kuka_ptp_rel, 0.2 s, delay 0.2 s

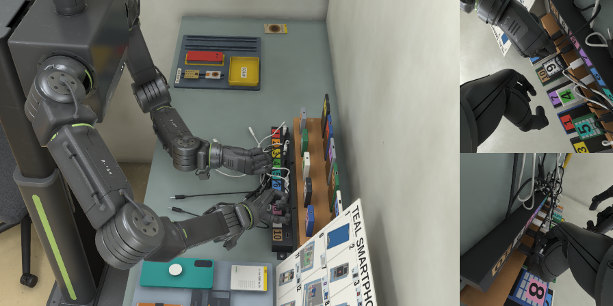R joints 61 51 -108 97 -78 -25 70, 556 -144 65, 94 6 -34, -6 100 0, 0, tips 15 30 91, 16 44 92, 6 37 62, -8 34 55, -18 33 50. L joints 12 1 -60 97 -73 -63 0, 488 -35 139, 79 60 -14, -62 77 -17, 13, tips 14 -22 90, 14 -57 91, 5 -36 62, -8 -34 56, -18 -33 50. Torso joints 791. Base. Camera 492 -991 1109, -7 70 -71, 99 11 0

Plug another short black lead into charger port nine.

R: PTP_REL {A1 -0.40, A2 -0.11, A3 -0.03, A4 -0.53, A5 -1.10, A6 -0.23, A7 0.96}
R: GRIP(0.5)
R: SET_index({index_x 0.2, index_y -1.4, index_z -0.9})
L: PTP_REL {A1 0.03, A2 -0.03, A3 0.02, A4 -0.07, A5 0.02, A6 0.02, A7 0.01}
